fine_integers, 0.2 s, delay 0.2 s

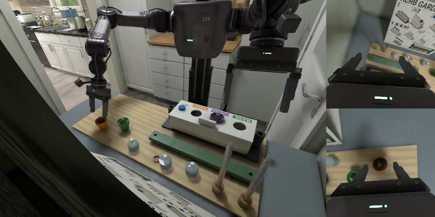R 612 -362 110, 35 -7 -94, -19 -98 0, 74. L 697 229 326, 45 1 -89, 1 -100 0, 110. Base. Camera 1050 148 549, -74 -31 -60, -34 94 -6
61173,-36217,11009,30420,-2894,5570,7414,69740,22893,32643,-30520,-132,-7283,11000,0,0,0

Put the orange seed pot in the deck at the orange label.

61147,-35913,11021,30397,-2860,5579,7414,69731,22893,32650,-30533,-137,-7282,11000,1,3,-2
